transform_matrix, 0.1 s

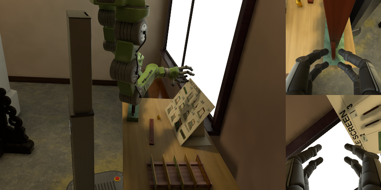R 562 62 349, 99 -4 -13, -8 58 -81, 53, tips 18 -35 146, 18 34 146, -18 35 147, -18 -35 146. L 346 445 96, -17 -49 -85, -94 34 -1, 22, tips 19 19 147, 18 -19 147, -18 -19 146, -18 19 146. Base. Camera -203 -1124 842, 33 84 -43, 94 -33 8
right matrix: -0.103 -0.082 0.991 0.562 -0.817 0.576 -0.038 0.062 -0.568 -0.813 -0.126 0.349; gripper: 0.053; thumb: 0.018 -0.035 0.146; index: 0.018 0.034 0.146; middle: -0.018 0.035 0.147; ring: -0.018 -0.035 0.146
left matrix: -0.294 -0.940 -0.173 0.346 -0.803 0.341 -0.489 0.445 0.519 -0.005 -0.855 0.096; gripper: 0.022; thumb: 0.019 0.019 0.147; index: 0.018 -0.019 0.147; middle: -0.018 -0.019 0.146; ring: -0.018 0.019 0.146
base: 0.000 0.000 0.000

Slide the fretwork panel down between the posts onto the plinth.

right matrix: -0.103 -0.082 0.991 0.562 -0.816 0.576 -0.038 0.062 -0.568 -0.813 -0.126 0.349
left matrix: -0.294 -0.940 -0.173 0.350 -0.802 0.341 -0.490 0.458 0.520 -0.005 -0.854 0.117; gripper: 0.024; index: 0.018 -0.020 0.147; ring: -0.018 0.020 0.147
